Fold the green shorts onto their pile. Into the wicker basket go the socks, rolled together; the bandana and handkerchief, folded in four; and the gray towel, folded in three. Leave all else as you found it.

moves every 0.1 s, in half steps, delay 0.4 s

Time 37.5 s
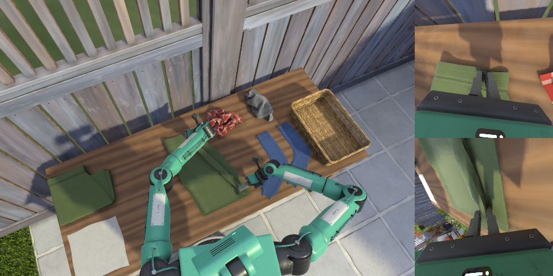C564 R545875355437571469564571531014e657809327 L471875435448580530583538542014e450807342

R522466510502498497500 L515462481500500496500e483480501
R522462510505498492504 L509458475501500491504e467476500
R520454510509500482500 L500450467504498483500
R519450507512500474503 L494446458505498474503
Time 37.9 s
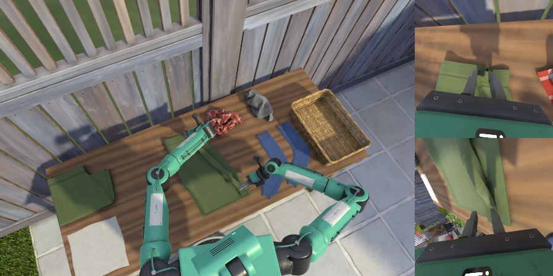C564 R547869356437571468564571531031e659806325 L473870433449580530583537542031e446805343

R519446507515500469500 L489440455505498470500
R519446507515498469500 L489442455505498470500
R517454506511498476500 L492452461503498476500
R511470505508500484500 L494468472502498482500
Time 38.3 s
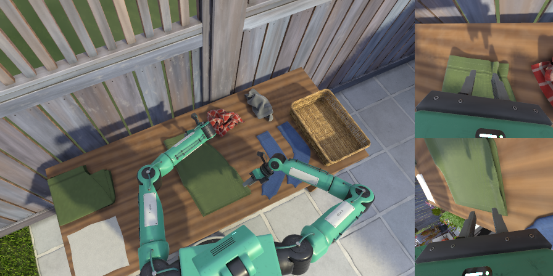C564 R552862359444578472569563534038e661802325 L474862428456584531586529543038e438801342

R506484502505500492500 L497482486
R501494498502500497503 L499492494500500496503e494496498
Re496494507 L499498497500500500500e502494501
hold
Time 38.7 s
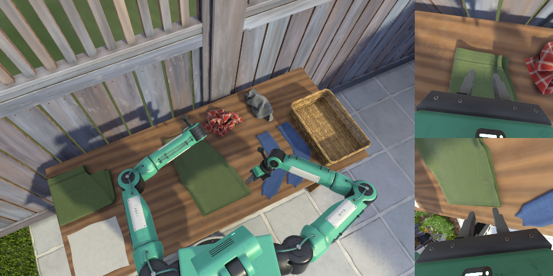C564 R556851361461590480580544540038e660795328 L472850419473590534589510544038e419798336

hold
hold
B501496504
B503486515
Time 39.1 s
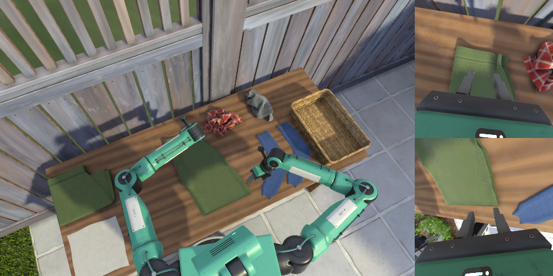C564 R556850361462591481581542540041e660793328 L472850418474590534589509545041e418797336

B506471530
B508457544
R506500502 B511447555
B513444560
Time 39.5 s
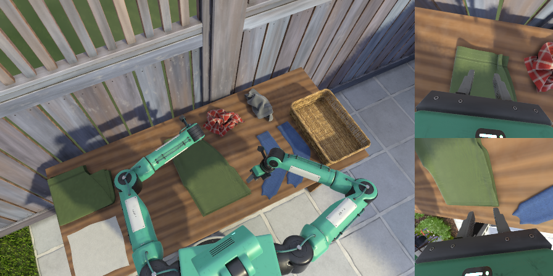C564 R555850362463591480580542542041e661793331 L470849418474590534588508546041e418797335

B513446558
B511450553
B508461541
B505475527
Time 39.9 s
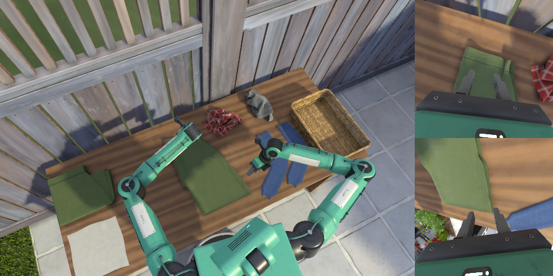C564 R557850374466590475573543553041e664793359 L465849417469590529580509559041e424797327

hold
hold
hold
hold
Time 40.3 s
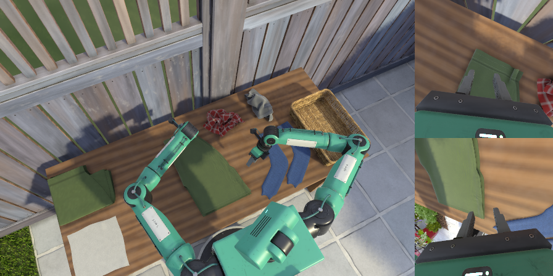C564 R556851385469590470566543562041e664793383 L459850415465590525572509568041e430797320

hold
hold
hold
hold
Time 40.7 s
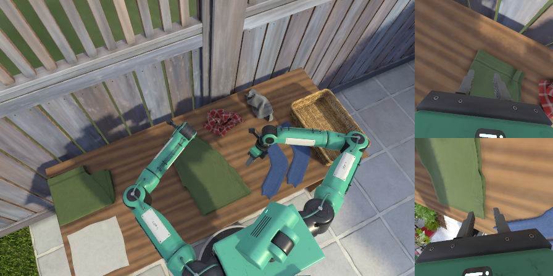C564 R555850384470591471566542562041e664793383 L457850414466590525572508569041e430797320

hold
E490500
E466500
E437500
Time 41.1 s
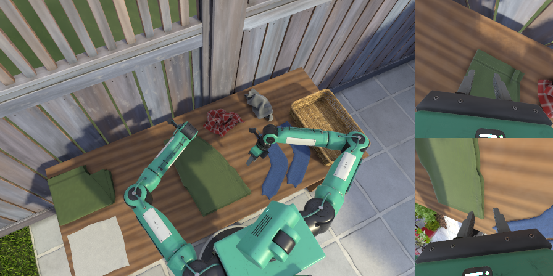C564 R555850384469590470566543562041e664793383 L458850415465590525572509569041e430797320

L500498497 E418500
E420500
E444500
hold
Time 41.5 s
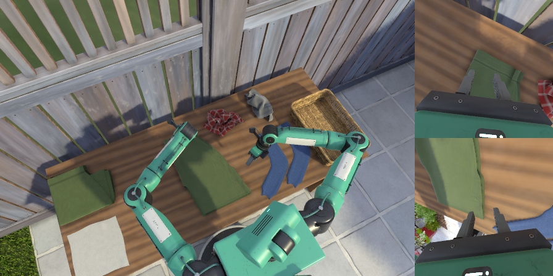C564 R555850384469590470566543562041e664793383 L458850415465590525572509569041e430797320

hold
hold
hold
hold
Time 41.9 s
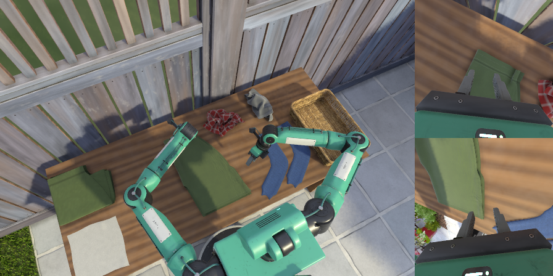C564 R555850384469590470566543562041e664793383 L458850415465590525572509569041e430797320

hold
R496500498502496501500 L501500494498506499500
R491502500503492499503 L502502487497512501503
R486504502505486498500 L504506479496520500500
R480508504508480497504 L506508474492528498505
R478510504510476498500 L508510471489534499500
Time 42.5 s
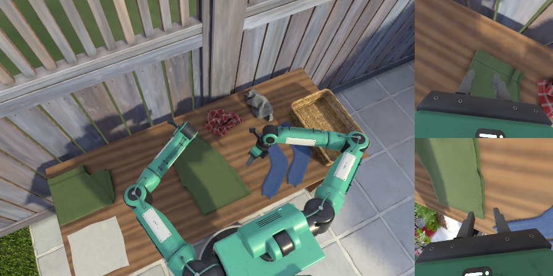C564 R555850384469590470565543562041e664793383 L458850415465590525573509568041e430797320

R476510503510476498503 L509510469489536499503
R476508503510476498500 L509510469489536499500
R475508505509474500500 L507510468489536499500
R475510505509474500500 L507510468491536500500e482496482
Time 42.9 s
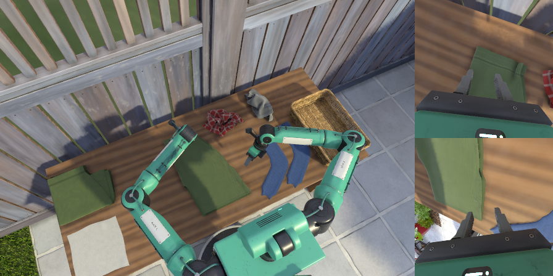C564 R552852385474592471558539572046e658795387 L459851411470592526583511555046e426798316

R477512506510476498505 L508510466489536499505
R477510506512476499500 L509508469489536499500
R475508505510474498503 L510510467489536499503
R475508505510474498500 L510510467489536499500
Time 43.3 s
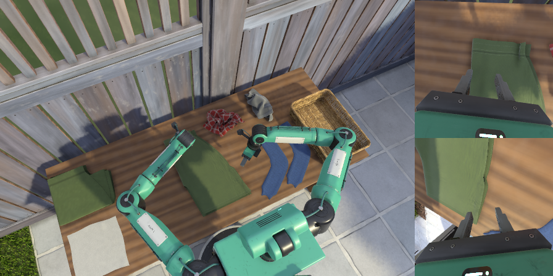C564 R547854387480594473544534583049e650796391 L461854405477594526594515530049e422798312

R475510505510476498500 L508510466489536499500
R477510506510476498500e461498514 L508510466489536499500
R477510506510474498505e461494514 L510510467489536499505
R477508506511474501500 L510510467489536499500
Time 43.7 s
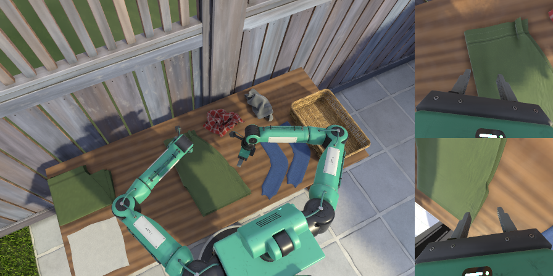C564 R542857388486596476528527592057e642797394 L463856398484596524599516503057e418798308

R475510505509476500503 L510510467489536499503
R475510505510476498500 L508510466489536499500e490494488
R476510508510476498500 L507510468491536500500
R477508506510474498500 L507508468491536500500
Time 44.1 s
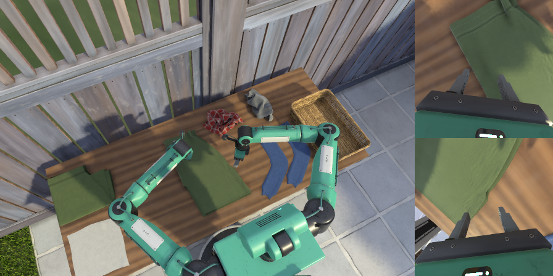C564 R537859390491598481510520597062e634797397 L465859392490597520596515475062e416798305

R477510506510474498505 L510510467489536499505
R474510507512476499500 L508510466489536499500
R474508507511476501503 L508510466489536499503
R476508508509476500500 L508510466489536499500
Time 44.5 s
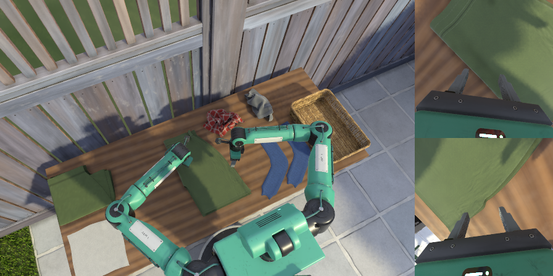C564 R531862392495599486492514599065e627797399 L467861385495599515586512450065e414797302

R477508506510476498500 L508510466489536499500
R477508506510476498500 L507508468491534500500
R477508506509478500503 L508506471491530500503
R485506504507484499500 L507506477493524501500
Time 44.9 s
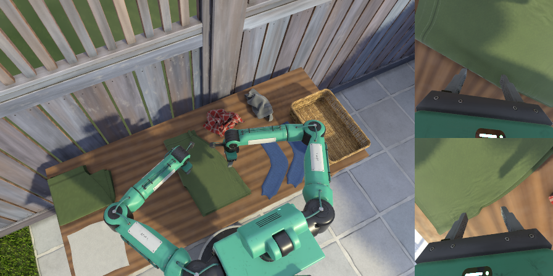C564 R526864394498600493474507596073e620798400 L469864378499600508569507428073e413798300

R490504502504488500500 L504504484496516500500
L502500492498508499500
hold
hold
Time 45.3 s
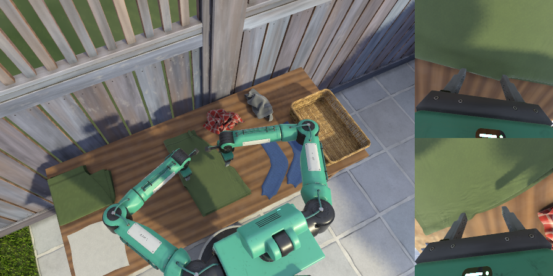C564 R521866395499600498460502592076e615798401 L470866373500600502552502415076e412798299

hold
L501498498
hold
L503498499
hold
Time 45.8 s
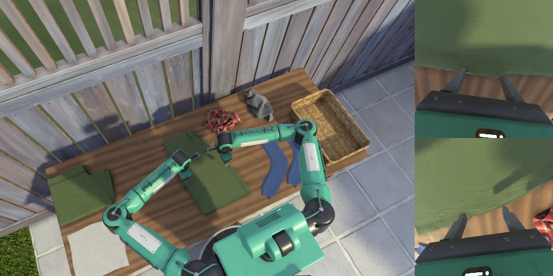C564 R520866396500600500455500589076e613798401 L470866371500600500545500411076e412798299

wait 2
R499502497 L501504498
R496510498 L500510500
R495520497 L500520500e505504507
R492528498e485510499 L498528499
R492530498 L497532501499500502500
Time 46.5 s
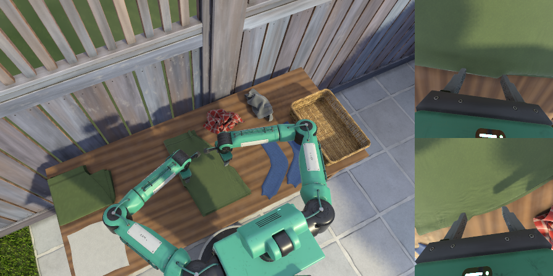C564 R520867396500600500455500589076e613798401 L471867371500600500545500411076e412798299

R492528498 L499530502
R495524497 L500524500
R496516498 L501514498
hold
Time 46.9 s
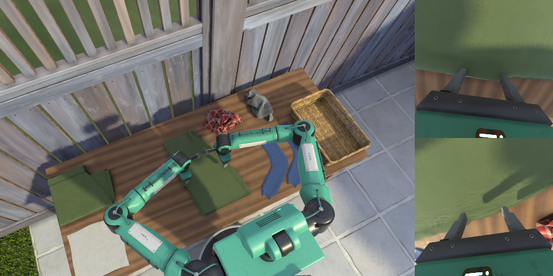C564 R518872396500600500455500589076e611800400 L470872371500600500545500411076e413800300

L501500498
R501498498
hold
hold
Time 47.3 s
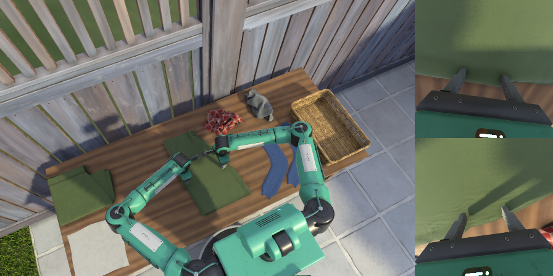C564 R517876396500600500455500589076e609802400 L470876372500600500545500411076e414802300

R501500498 L501502498
R501504498 L501504498
R501506498 L501506498
R501506498 L501506498
R501506498 L501506498
R501506498 L501504498
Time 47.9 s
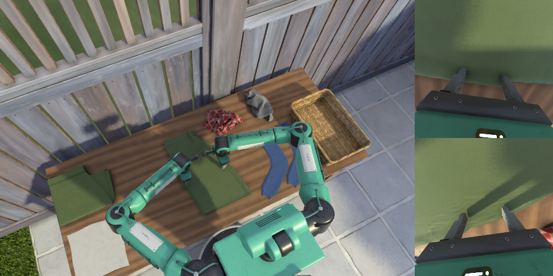C564 R517877395500600500455500589076e609803400 L470877372500600500545500411076e414802300

R501504498 L501504498
R501506498 L501506498
R501506498 L501506498
R501506498500500500490 L501506498500502500490
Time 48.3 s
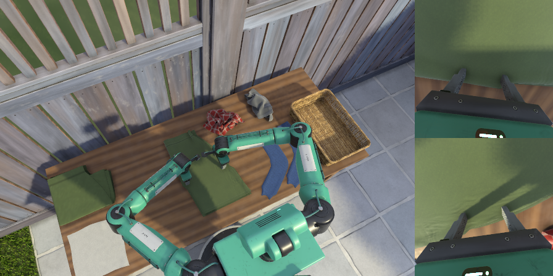C564 R517878395500600500455500589076e609804400 L470878372500600500545500411076e414803300

hold
hold
R501506498
R501506498499500497490 L499504497500500500490
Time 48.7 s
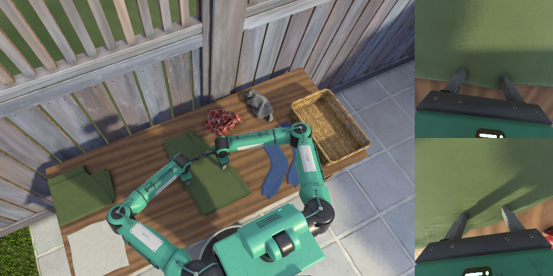C564 R517879396499600500455500589075e609804400 L470879372500600500545500411076e414803300

hold
R501506498500500500500
L501506498
R504504497500500500490 L501506498500500500490
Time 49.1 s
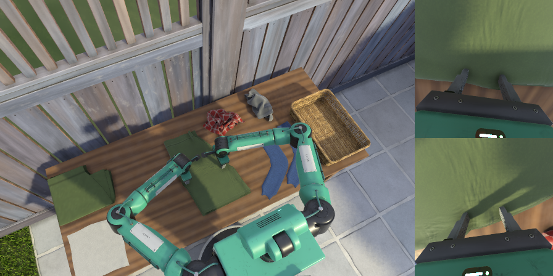C564 R517879396500600500455500589057e609804400 L470879372500600500545500410056e414804300

L499504497
hold
R501506498
R501506498498500499490 L499506497498500499490
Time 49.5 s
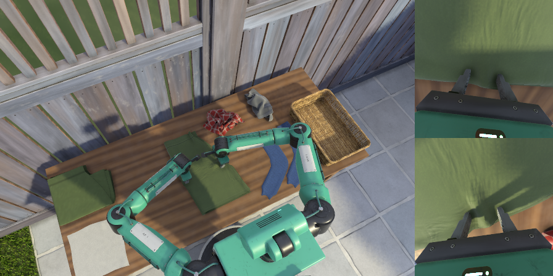C564 R517879395500600501455499589047e609804400 L470879372500600500545500410047e414804300

hold
R503504499500500500490 L499504497500500500490
hold
R503506499500500500490 L500506496499500502490
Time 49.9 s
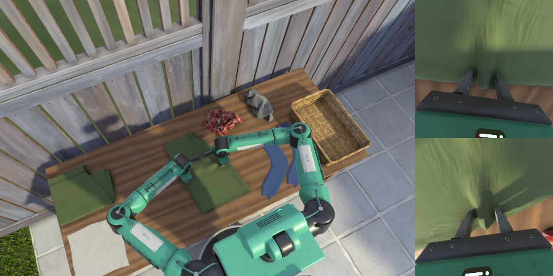C564 R517879395500600500455500589038e609804400 L470879372500600500544500410037e414804300

hold
R503506499500500500491 L501506498498500499490
hold
R503506499500500500494 L499506497500500500494
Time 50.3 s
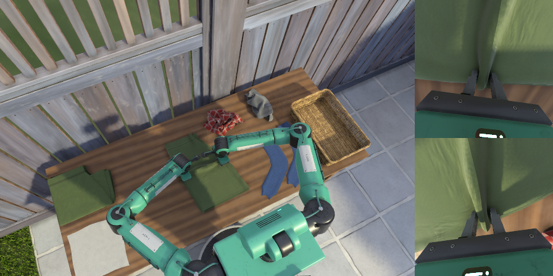C564 R517879395500600500455500589019e609804400 L470879372500600500544500410019e414804300

R503506499500500500494 L499506497500500500494
L502506496500500500494
L500506496500498500494
L500506496500500500495
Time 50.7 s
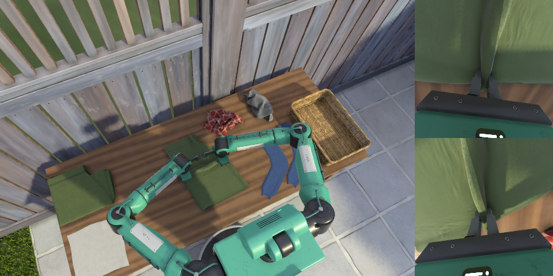C564 R517879395500600500455500589009e609804400 L470879372500600500544500410011e414804300

hold
hold
hold
R503498499 L501498498
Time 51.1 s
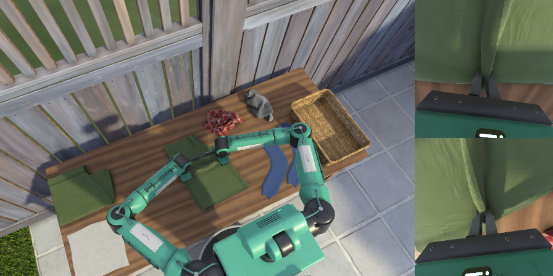C564 R517879395499600500455500589009e609804400 L470879372500600500545500411011e414804300

R503492499 L501492498
R503478499503500499500 L501480498502500501500
R501464498 L500464496
R501450498504500502500 L500450496504500502500
R501442498505500503500 L501442498505500503500
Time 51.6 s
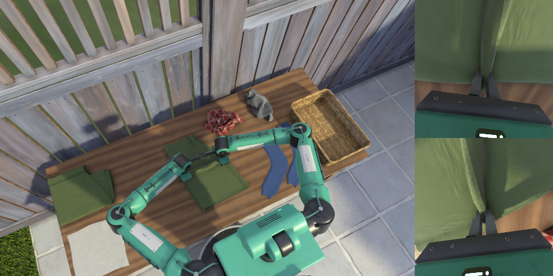C564 R517878395500600500455500589009e609804400 L470878372500600500544500410010e414803300

R503436499505500503500 L500436500
R503434499504500502500 L501434498503498504500
R502432501504500502500e504462504 L499432497504500504500e495462502
R500430500505500503500 L501430498505500503500
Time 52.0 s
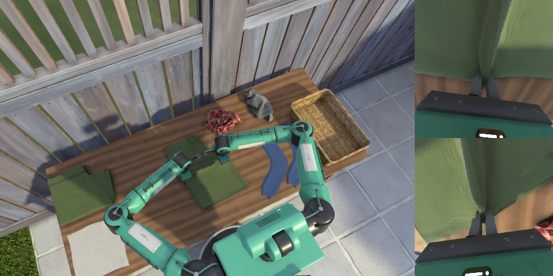C564 R517869395499600503455497589009e610799401 L470869372499600503544503411010e412799299

R501432498505502503500 L501430498505500503500
R502432496505502503500 L501432498505500503500
R503432499505500503500 L501432498505500503500
R503432499506500501500 L501432498505500503500
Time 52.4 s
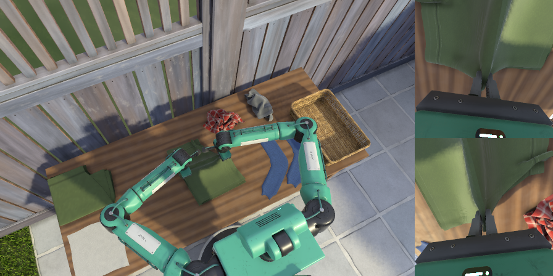C564 R517855396497600506455493589009e612792402 L470855372497600506545507411010e411792298

R501432498504500500500 L499432497
R501430498504500502500e499462502 L499430497504500502500e497464501
R502432501505500503500 L498432499505500503500e502462501
R500434504507500504500 L499434502507500504500e502464501
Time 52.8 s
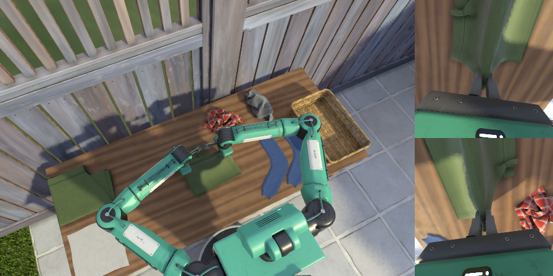C564 R517841396495599510456489589009e613785402 L470841372495599510545511411010e410785298

R496440512507500504500 L495440509506500505500
R492444521509500505500 L488444519508500506500
R486454529513500505500 L485454530512500506500
R481460537514500507500 L481460537514498507500
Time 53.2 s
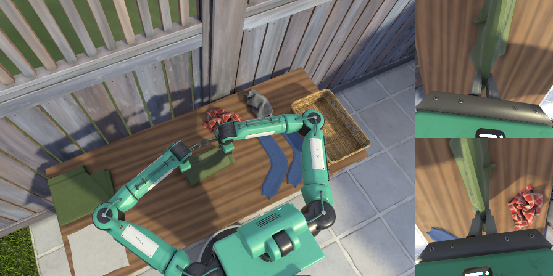C564 R517828396494599513456486589008e613779402 L470828372494599513544514412010e409779297

R476466548516500508500 L475466546516498508500
R474470556518500509500e485482499 L472470555518500509500
R471474557518500509500 L470474559518500509500
R470474559518500509500 L470474559518500509500
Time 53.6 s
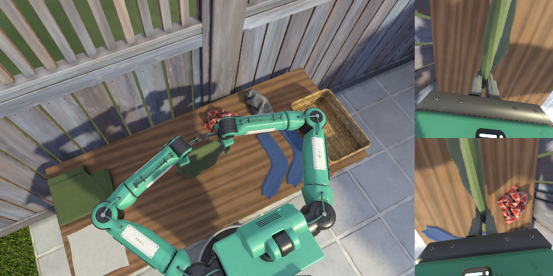C564 R515818401491597520456478587008e613774402 L467818377490598520544522413009e410774298

R471476557518500509500 L471476557518500509500
R475476554518500509500 L473476554518500509500
R478480543516500508500 L478480543516500508500
R483482534512500506500 L483482534512500506500
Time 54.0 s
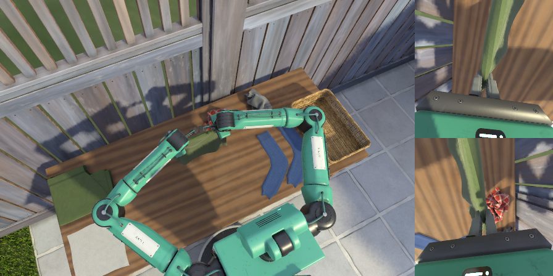C564 R508811414484593533458464583008e610770402 L461811390484593532543536417009e412771300

R487486525509500505500 L486488522509500505500
R492490516505500503500 L493490514507500504500
R497496505504500502500 L497494505
hold
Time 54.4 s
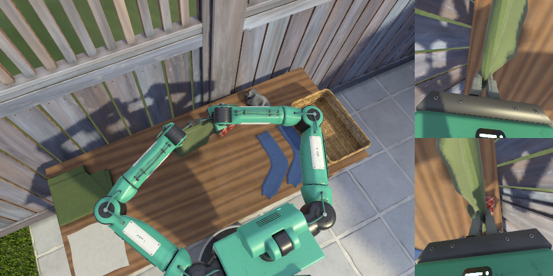C564 R503807423480589541460454579008e608770402 L456807399479589541541546421009e413770302

R504498497 L501498498
hold
hold
hold
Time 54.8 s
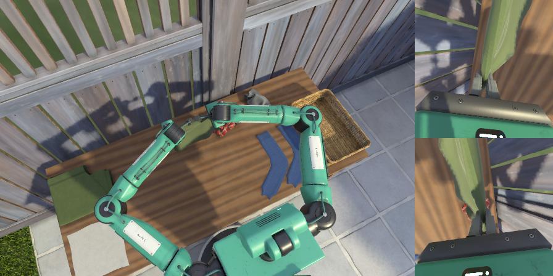C564 R502806426478587544461451578008e607770402 L454806402478587544540550423009e413770302

hold
hold
hold
hold
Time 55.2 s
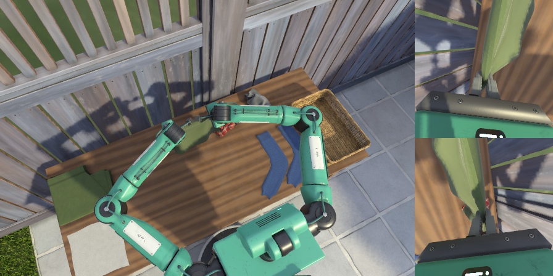C564 R502806426478587544461451578008e607770402 L454806402478587544540550423009e413770303

hold
hold
hold
hold
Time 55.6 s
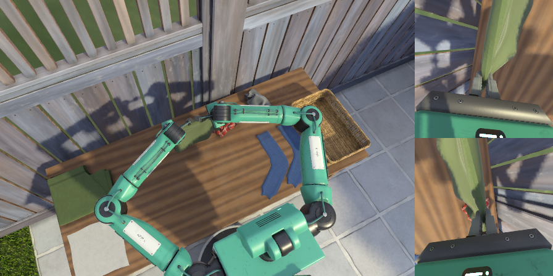C564 R502806426478587544461451578008e607770402 L454806402478587544540550423009e413770303

hold
hold
hold
hold
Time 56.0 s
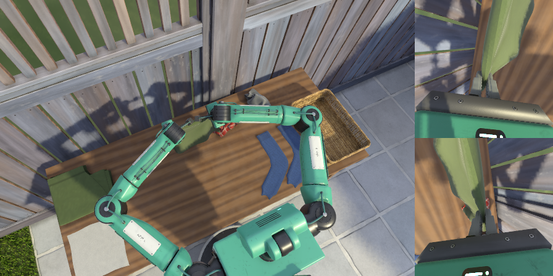C564 R502806426478587544461451578008e607770402 L454806402478587544540550423009e413770303

hold
hold
hold
hold
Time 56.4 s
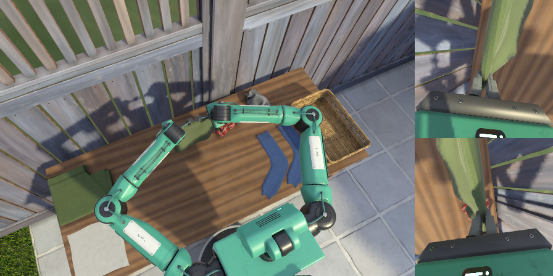C564 R502806426478587544461451578008e607770402 L454806402478587544540550423009e413770302

hold
hold
hold
B500504500
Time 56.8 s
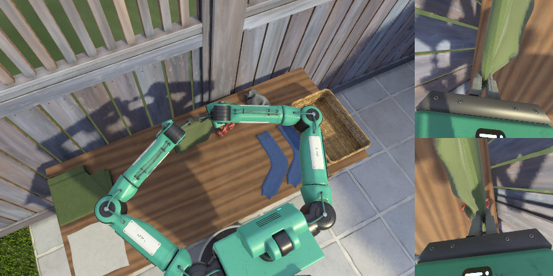C564 R502806426478587544461451578008e607770402 L454806402478587544540550423009e413770302

B499510500
B498519500
B498528500
B498536500
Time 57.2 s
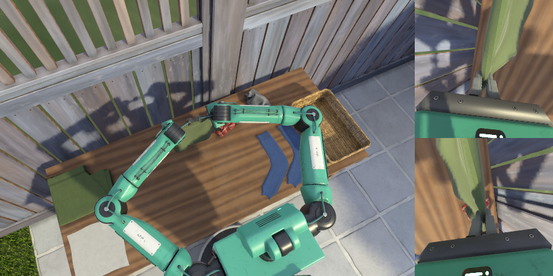C564 R502806426478587544461451578008e607770401 L454806402478587544540550423009e413770302

L492498494500500500500 B497542500
B496549500
B496555500
L500496496 B496561500
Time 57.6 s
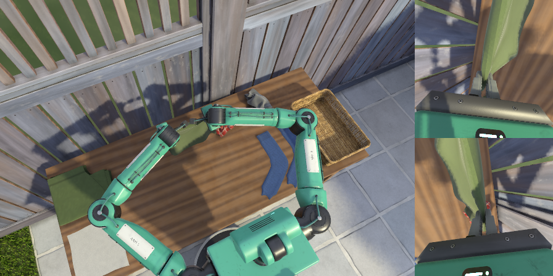C564 R493806421478587544461451578008e598769396 L445806397478587544540550423009e403770297

B495565500
B495568500
B495570500
B495573500
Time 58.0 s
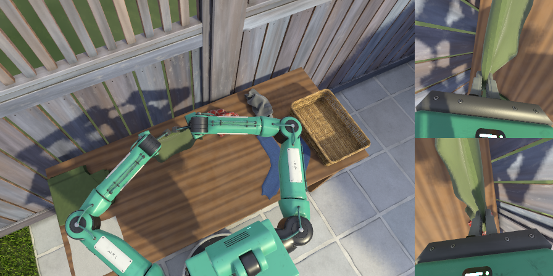C564 R473806409478587544461451578008e578770384 L426806385477587544539549423009e384770285

B495573500
B495572500
B495570500
B495568500
